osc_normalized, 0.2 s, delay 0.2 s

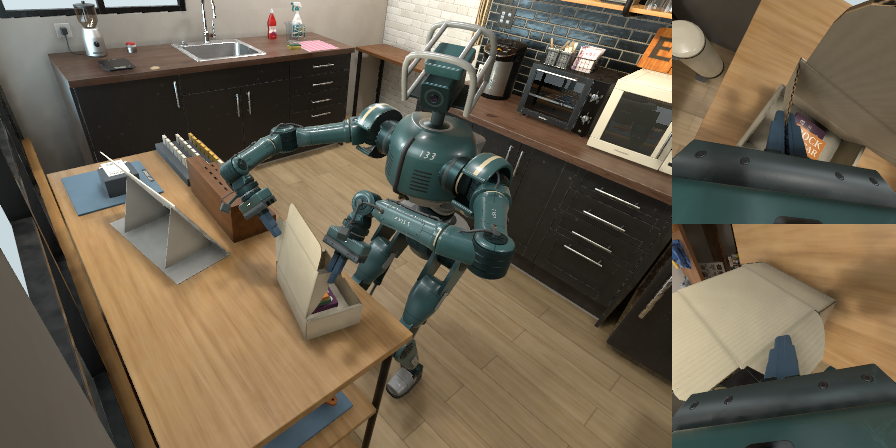R 520 -100 177, -22 68 -70, 22 -67 -71, 0. L 498 129 174, 53 7 -85, 18 -98 4, 2. Base. Camera 963 672 875, -52 -61 -60, -79 61 7

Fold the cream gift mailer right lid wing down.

[0.000, 0.000, 0.000, 0.000, 0.000, 0.000, 1.00, 0.007, 0.111, -0.007, 0.064, -0.012, -0.447, 1.00, 0.000, 0.000, 0.000]
